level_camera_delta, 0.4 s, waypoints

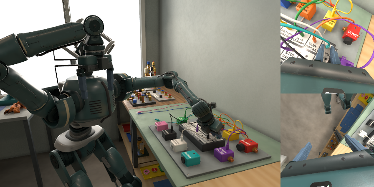R -149 151 591, 0 100 0, 55 0 83, 110. L 363 443 784, 53 78 32, 52 -1 -86, 20. Base. Camera 519, -1 27 96, 100 3 0

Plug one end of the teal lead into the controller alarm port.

R500500500 L486466491501501501499 B500500500
